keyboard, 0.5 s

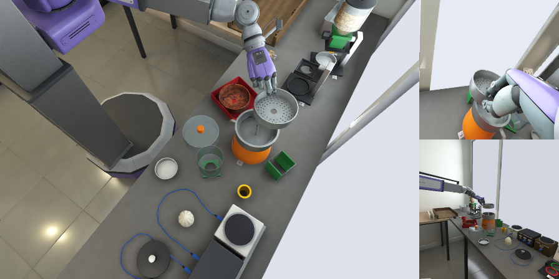R 185 603 470, 30 93 -23, 11 -27 -96, 0, tips 15 41 122, 24 55 121, 7 53 123, -7 29 64, -16 31 56. Base. Camera 849, -1 90 44, 100 2 0

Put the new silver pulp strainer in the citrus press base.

> a27 f26 s18 e2
